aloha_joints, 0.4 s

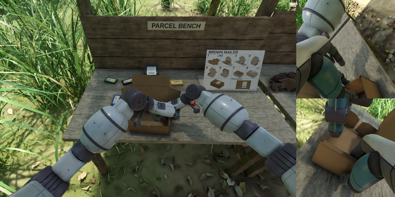R joints 46 35 -49 83 81 -67 -59, 650 -133 31, 0 0 -100, 10 100 0, 3, tips 22 52 149, 29 75 154, 6 76 154. L joints 34 20 -40 107 56 -67 -47, 568 -100 144, 27 -19 -94, 1 98 -20, 49, tips 21 -10 153, 22 -105 154, 9 -54 93. Torso joints 564. Base. Head 0 46. Camera 115 0 765, 70 0 -72, 0 -100 0
[0.592, 0.350, -0.706, 1.876, 0.979, -1.161, -0.821, 0.41, 0.021, -0.010, 0.153, 0.022, -0.105, 0.154, 0.009, -0.054, 0.093, 0.798, 0.617, -0.861, 1.445, 1.411, -1.166, -1.025, 0.03, 0.022, 0.052, 0.149, 0.029, 0.075, 0.154, 0.006, 0.076, 0.154, 0.564, 0.000, 0.000, 0.000, 0.000, 0.799]

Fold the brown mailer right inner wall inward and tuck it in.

[0.628, 0.335, -0.785, 1.869, 0.896, -1.166, -0.895, 0.41, 0.022, -0.010, 0.153, 0.022, -0.105, 0.154, 0.009, -0.054, 0.093, 0.797, 0.617, -0.861, 1.445, 1.410, -1.165, -1.024, 0.00, 0.025, 0.070, 0.142, 0.029, 0.055, 0.146, 0.006, 0.067, 0.150, 0.564, 0.000, 0.000, 0.000, -0.002, 0.799]
